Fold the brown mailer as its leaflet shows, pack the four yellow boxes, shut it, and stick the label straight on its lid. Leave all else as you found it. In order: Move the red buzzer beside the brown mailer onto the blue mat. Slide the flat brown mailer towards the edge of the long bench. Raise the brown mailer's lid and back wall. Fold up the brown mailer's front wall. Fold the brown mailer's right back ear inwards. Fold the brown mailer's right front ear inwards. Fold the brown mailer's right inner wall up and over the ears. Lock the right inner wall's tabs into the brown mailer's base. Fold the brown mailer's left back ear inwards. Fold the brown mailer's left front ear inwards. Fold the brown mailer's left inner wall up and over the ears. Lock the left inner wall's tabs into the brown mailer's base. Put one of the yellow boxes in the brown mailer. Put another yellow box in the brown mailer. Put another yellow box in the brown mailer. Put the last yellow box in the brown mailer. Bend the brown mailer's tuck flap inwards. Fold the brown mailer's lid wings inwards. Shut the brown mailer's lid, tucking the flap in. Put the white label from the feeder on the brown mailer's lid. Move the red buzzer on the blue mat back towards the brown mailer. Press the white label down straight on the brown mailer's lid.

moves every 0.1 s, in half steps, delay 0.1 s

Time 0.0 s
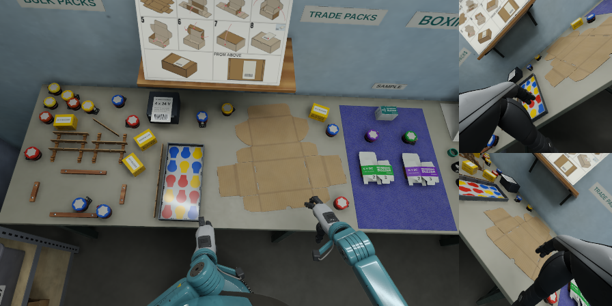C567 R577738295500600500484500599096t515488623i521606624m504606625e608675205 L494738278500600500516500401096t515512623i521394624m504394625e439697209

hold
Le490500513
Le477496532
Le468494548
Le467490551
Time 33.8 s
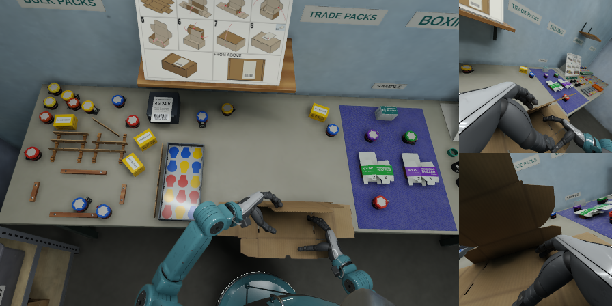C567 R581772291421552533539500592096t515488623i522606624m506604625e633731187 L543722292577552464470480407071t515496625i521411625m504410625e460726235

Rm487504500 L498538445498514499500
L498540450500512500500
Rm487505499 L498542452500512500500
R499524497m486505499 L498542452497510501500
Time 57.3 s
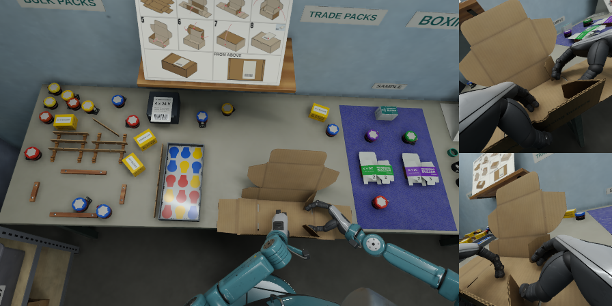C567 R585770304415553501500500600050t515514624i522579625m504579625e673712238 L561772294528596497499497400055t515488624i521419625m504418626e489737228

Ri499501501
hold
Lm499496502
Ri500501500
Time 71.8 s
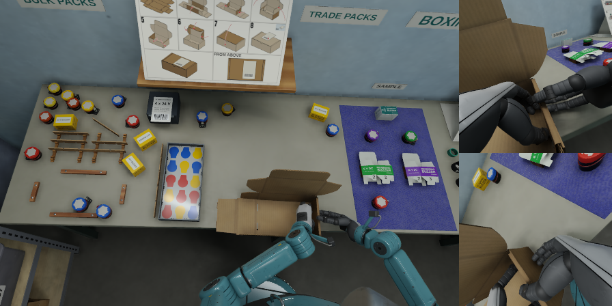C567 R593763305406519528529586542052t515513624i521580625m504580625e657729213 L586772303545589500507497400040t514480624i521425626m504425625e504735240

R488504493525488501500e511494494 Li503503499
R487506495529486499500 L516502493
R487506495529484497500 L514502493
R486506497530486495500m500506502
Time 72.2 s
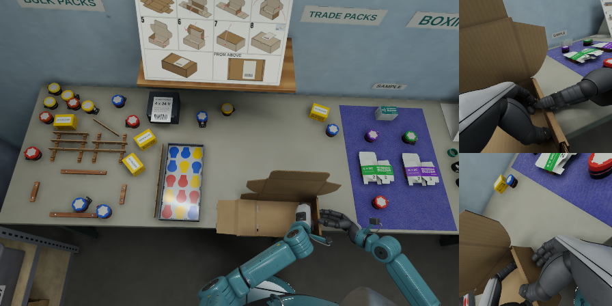C567 R593764304404517523528575560051t516513624i521580625m503578626e661727211 L585772303545589500506497400041t517482625i523426625m504426625e503736240

R486506497531486493500t499501500 L511502494t506502500i501503500
R487508495531484493500t497502500
R488510497533484492500t494503500m501506501 L511502494t505502500m499500500
R489512500534486490500 Lt504501500i500503500
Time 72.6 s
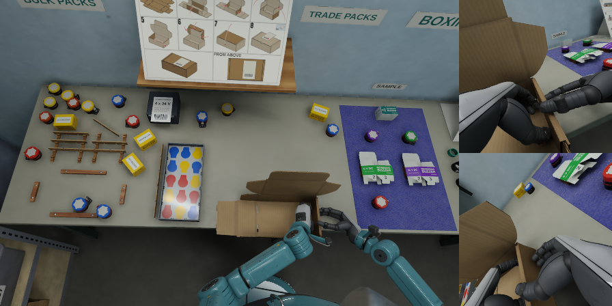C567 R593764303403519517526559577054t522511624i521580625m502580627e663725212 L585772303546589501506497400041t518482625i523426625m505426625e503736239

R489516500535488488500t489505500m502504501
R490518498536488486500 Lt503501500i500503500
R493520497529490486500m502501500 Lm500500501
R493518495517492490500t481509500i501500501 Lt502501500
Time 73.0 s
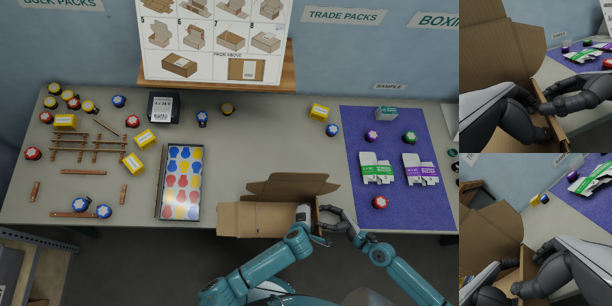C567 R593765304404523516524537590060t530507624i520580625m504584627e668722216 L585772303546589501506498400041t517481625i522425625m504425625e503736239

R492518493t478511500m500497499
R490516492504496495500t475513500i502501501m499497499 Li500504500
R490516492t473515499 Lt501501500
Rt471516498m500498499
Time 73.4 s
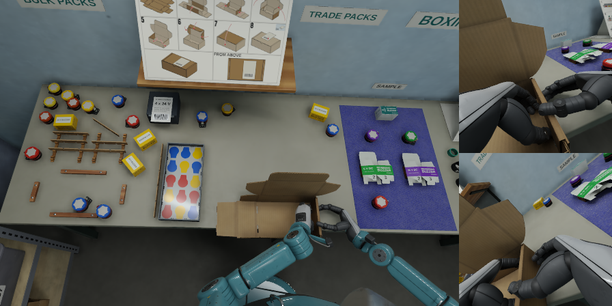C567 R593766304404524516524533591059t533506624i521579626m504582626e670719220 L585772303546589501506498400041t517481624i521425626m504426625e503736239

Rt469517498 Lt501501500i501504499
Rt469518498i501502500
Rt469520497 Lt501500500
Rt468518497i502505500m500503500e488510491 Lt500501500
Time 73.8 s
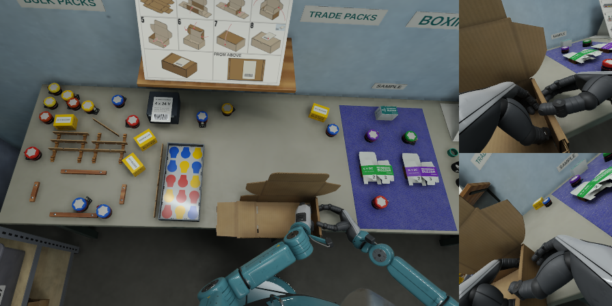C567 R593766304404523516524534591058t532507624i521580626m504580625e670719220 L585772303546589501506498400041t517481624i521426625m504425625e503736239

R488512491494498500500t467518497i502506500e477520478 L507500499497500497500t499500500
R487510490481500503500e467528465 L506498500497496497500
R489508489474504505500t468518496i501504500e466528467 L506494502499494497500
R489510489472504506500t471518496 L504492501499494497500t499499500i501502500
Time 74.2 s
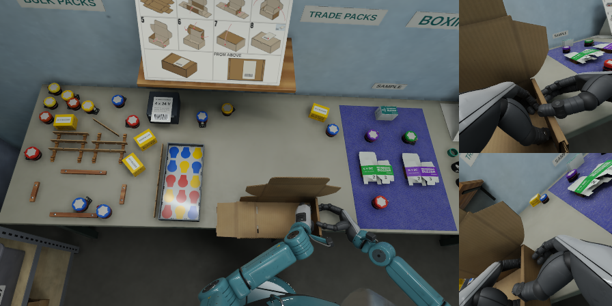C567 R592764304404521516524543587060t524509624i522585625m504583625e667722216 L585772303546589501508497400040t516481624i521427625m504425625e503736239

R491510490472504506500t473518495
R494510489471504508500i499499500 Li501499500
R494510489469504507500i499497500m499497500
R492510488468504509500t484514495i499497500 L506496502i502498500
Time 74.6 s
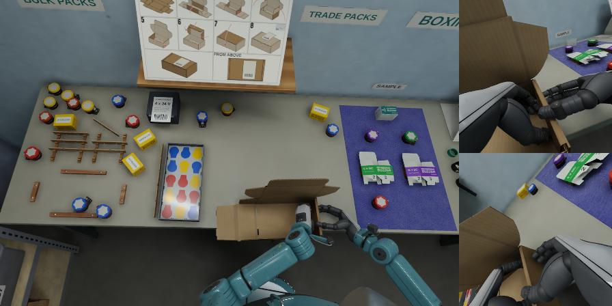C567 R592763304403518518525562574058t509513624i522586625m505587625e663725212 L585771303546589502511496401038t515481624i521429625m504426626e504736238

R492508488468504509500t487513496i499498500m499495500 Li502497501
R492504488470504510500t489511496m498494500 Li502496501
R496504490479502509500t492509498m498493501 L510494502i502494501
R499506491t497506499m498492501 L516496502i502492501
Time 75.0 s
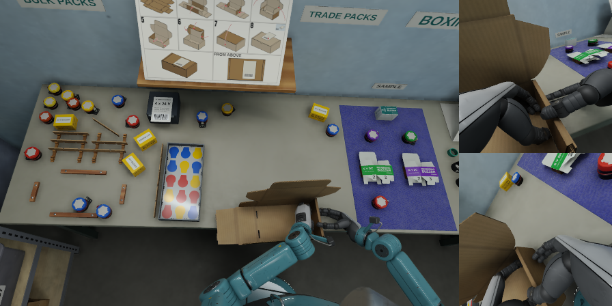C567 R592762304403516519525577558053t500518622i521583625m505588625e661726213 L585771303546589501511496401037t515481624i521431624m504426626e504736238

R510508491t500504500m499491501 L529496503
R518506492t502503500m499491500 L538496502i502491502e521492517
R528506494t503501501m499491500 L548498500t501500500i502491502e520488530
R532504496499498504500t504500501m499491500 L553498502501504498500t502500500m500500499e522486537
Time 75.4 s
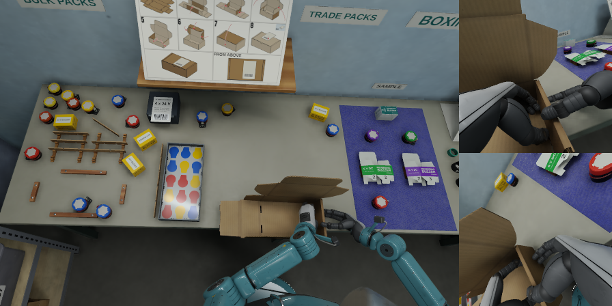C567 R596762303403516519524578557052t503517623i521583625m504586625e664724213 L589771303546589502511496401039t513480624i521428625m504426626e507735239

R532502496t505499501m500491500 L551498501i503493500e524484537
R527502496t507499501 L547498501t503501500i503495500e520482536
R519502497499498502500t508498501 L537498500e516484530
R509500495t507497501m500492500 L528498500501502496500t505501501m500500501e511488522
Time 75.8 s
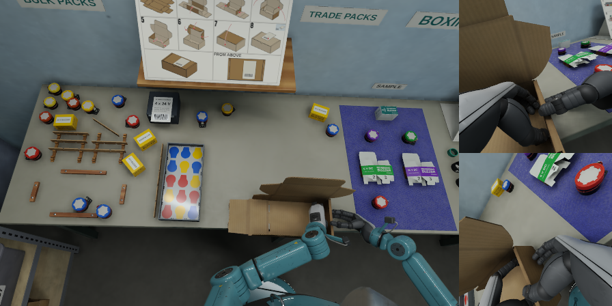C567 R605763303403516520524579557053t510515624i521583625m504583625e669721212 L598771304546589501510496401041t512481624i522423625m504426625e511732247

R510498496497500503500t504494500i500502500m500496500 Li501498501e504492517
R516496498494500504500t501495500 Lt506503500i501495500m500497500
R517476500499498504500m500497500 L502498501t506505500i501493500m500495500e492496514
R516446502506496500500t500502500i500498500m500495500 L493498501t504506500i500496500e484494517
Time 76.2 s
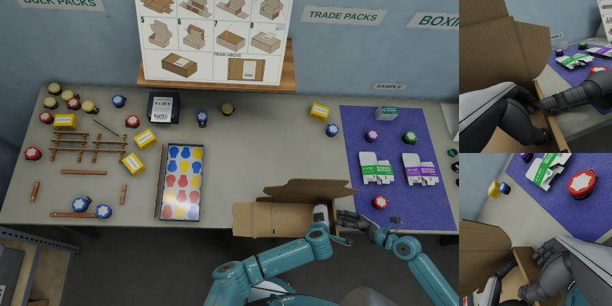C567 R608762303403516520524580555058t515509625i521585625m504580625e671719212 L600771303547588502509497400046t516483624i523420626m504424625e512731250

R507428503515490495500t500508500i500492500m500494500 L476496501t500504500i499501500e471498512
R499424504521484491500t500502500i500499500m500499500 L460490499t497500500i498504500
R490444503522480487500t501513499i500492500m500495499 L438484499
R486468503524476484500t500502500i500496500m500499500 L416480499499502497500
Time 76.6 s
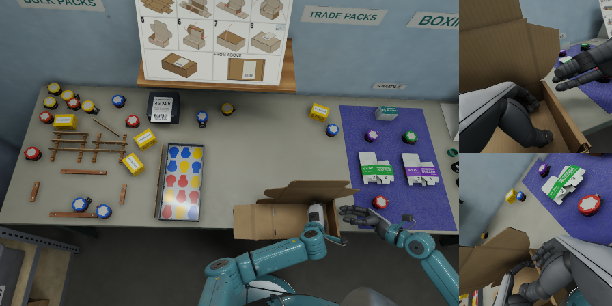C567 R609748303403518514522572566049t515514625i521581626m504576625e676713212 L594769303547588502509497400052t517487624i521420626m504421625e506730252

R482488501523474481500t500504500i500495500 L400482497501504492500e393500487
R482496501521474480500t500508499i500494499m500498500 L395486494502506484500e375492478
R480500501520474482500t500501500i500498500m500501500 L392490491504506480500e371484468
R480500501520474482500m500501500 L390492489502506479500e371472461
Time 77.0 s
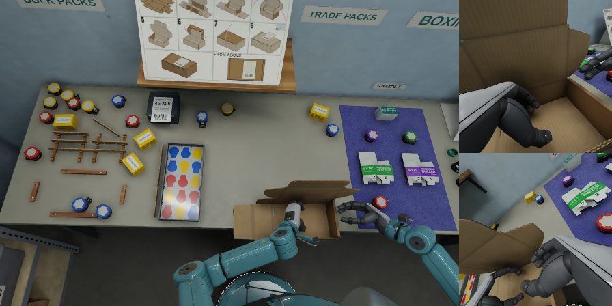C567 R606746303405530500518558580035t516522624i521573625m504573625e677712216 L574765303554584501506497400050t516486624i521421626m504421625e485730250

R480500501521474480500 L390492490503506477500e374460458
R480500501521474480500 L389492492503508477500e381448459
R480500501521474480500 L392496502503508477500e394438464
R481502499521474480500 L394498518502506473500e412434478
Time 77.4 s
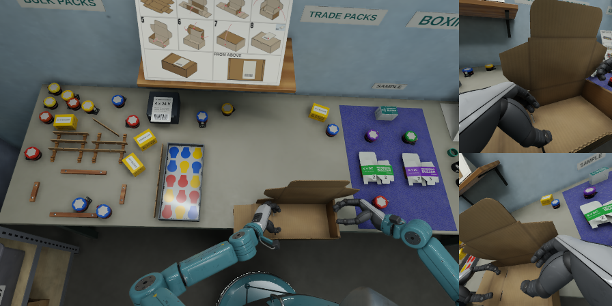C567 R602746303411544487509543590039t515520625i521574626m504574625e677712221 L551763301567575500501499400050t516486624i521421626m504421625e459723241

R481502499521474480500 L402504541501502470500e434438497
R480500501520474482500 L412510559501502470500
R478500500520474482500 L436518569501500475500
R479502498521474480500 L462526569500500478500
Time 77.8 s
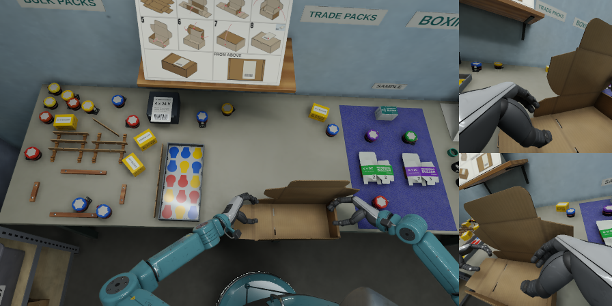C567 R598747302422559479496528596039t515520625i521574626m504574625e676713226 L532764311580560499498500400050t516486624i521421626m504421625e444710241

R479500498521474480500 L493526551500500485500
R481500499521474480500 L512520530
R479500498519474480500 L517514511
R477500497521474480500
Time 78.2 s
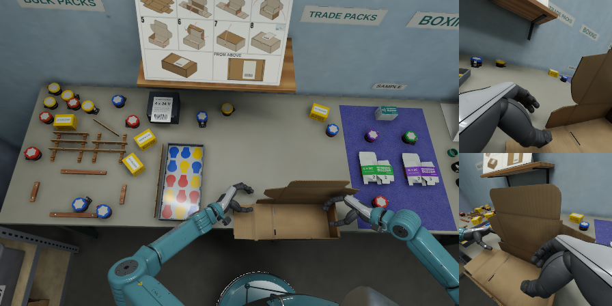C567 R595748302436573475481516597039t515520625i521574626m504574625e674713231 L531769320585552499498500400050t516486624i521421626m504421625e447708250

R477500497520474482500
R478502496520474482500
R475508497521474480500
R471514497521474480500
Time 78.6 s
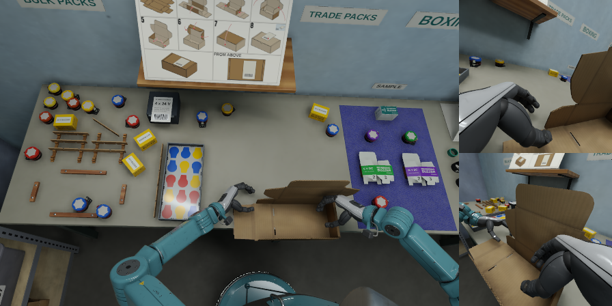C567 R590749301452584476464505593039t515520625i521574626m504574625e672714236 L531769320585553499499500400050t516486624i521421626m504421625e448709250

R465530497515478484500
R460548499511484489500
R460564499507492494500
R460568499
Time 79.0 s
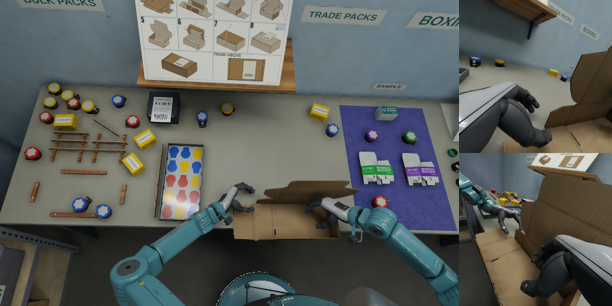C567 R583757301464591479451501587039t515520625i521574626m504574625e667717240 L531769320585553499499500400050t516486624i521421626m504421625e448709250

R468558500
R477540499
R487522499
hold
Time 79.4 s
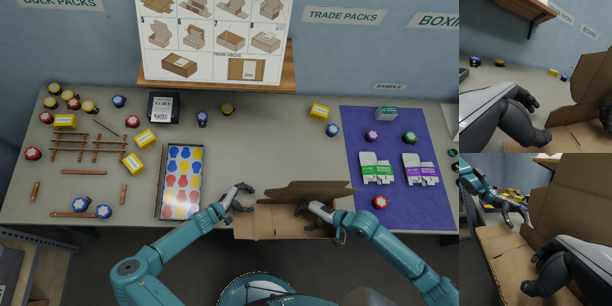C567 R577767301464591480451500587039t515520625i521574626m504574625e660723240 L531769320585553499499500400050t516486624i521421626m504421625e448709250

hold
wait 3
R500498500
hold
hold
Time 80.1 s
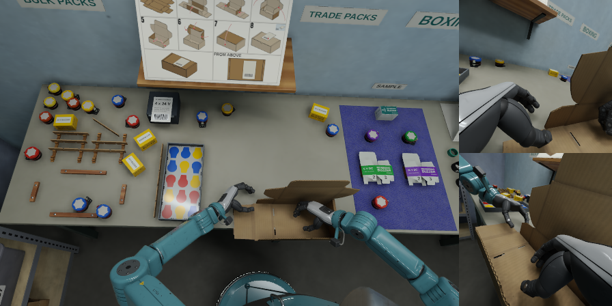C567 R577768301464591480451500587039t515520625i521574626m504574625e659723240 L531769320585553499499500400050t516486624i521421626m504421625e448709250

hold
R502510494500498500500
R504520491500496500500
R504528491500496500500
R502528494500496500500 L502500501
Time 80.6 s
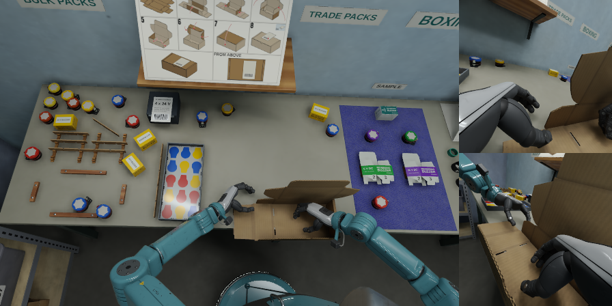C567 R577770300465591479449500586039t515520625i521574626m504574625e659723239 L531769320585553499499500400050t516486624i521421626m504421625e448709250

R500526496 L513502494500498500500
R499524497 L526506484500496500500
R500522496 L532508468500496500500
Rm500504503 L532506452500496500500
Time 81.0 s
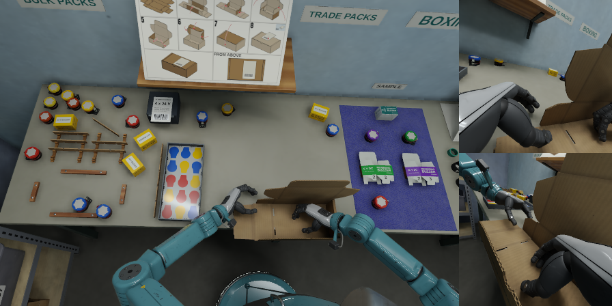C567 R577773300464591481448498586038t515520625i521574626m505571623e659724239 L535770318585553500500500400050t516486624i521421626m504421625e450712248

R503520493 L525504443
Rt499500500m499506504 L523502438
L532502442
Rm498507505 L546502449i500501499
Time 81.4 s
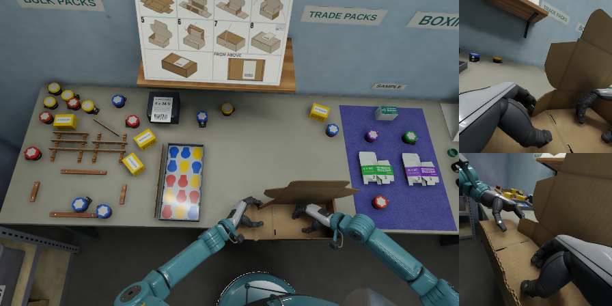C567 R577773300464591481448498586038t516519625i521574626m505571623e659724238 L540770306585553502502500400051t516486624i521419626m504421625e451719236

Rm498508505 L559500465i500502499
Rm498509505 L565500483
Rm498510505 L560500500
L545500511
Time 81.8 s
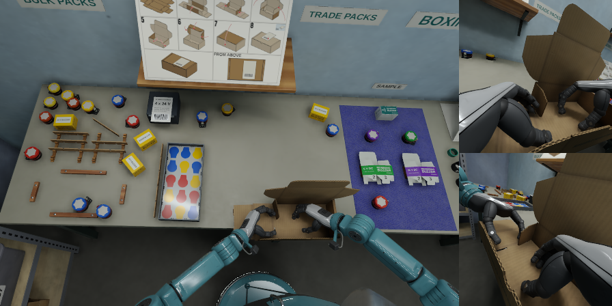C567 R577773300464591481448497586038t515519625i521574626m504571624e659724238 L552770299585553501502500400050t516486624i521421625m504421625e459726228

Rm498511505 L504496510500498500500i501501500
Rm498512506 L462494504500496500500
L422494497500494500500
Rm498513505 L401492489500490500500i500499501
